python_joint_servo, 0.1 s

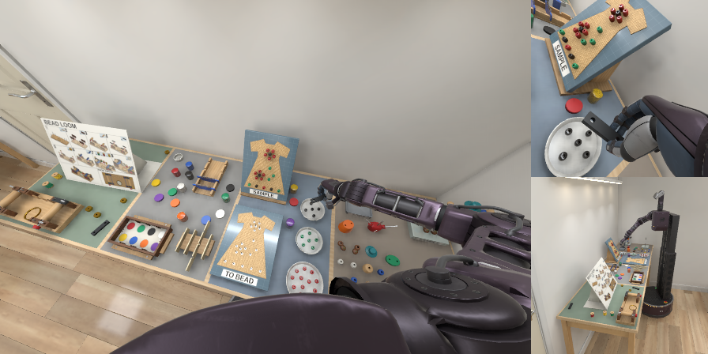R joints 28 68 -66 103 27 -33 52, 433 -293 116, 0 0 -100, 99 16 0, 13, tips 12 25 105, 21 50 105, 5 51 105, -9 35 47, -18 35 42. Torso joints 836. Base. Head -8 55. Camera 122 -15 747, 57 -8 -82, -14 -99 0
arm.servo_j([0.495, 1.182, -1.155, 1.801, 0.476, -0.582, 0.902])
arm.gripper.move(0.013)
arm.move_thumb(0.012, 0.025, 0.105)
arm.move_index(0.021, 0.050, 0.105)
arm.move_middle(0.005, 0.051, 0.105)
arm.move_ring(-0.009, 0.035, 0.047)
arm.move_little(-0.018, 0.035, 0.042)
torso.move(0.836)
base.move(0.000, 0.000, 0.000)
head.move(-0.141, 0.959)

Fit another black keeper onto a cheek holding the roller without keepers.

arm.servo_j([0.495, 1.181, -1.155, 1.801, 0.475, -0.583, 0.902])
arm.gripper.move(0.001)
arm.move_thumb(0.014, 0.044, 0.098)
arm.move_index(0.018, 0.041, 0.102)
arm.move_middle(0.005, 0.042, 0.101)
base.move(-0.002, 0.022, -0.008)
head.move(-0.143, 0.958)
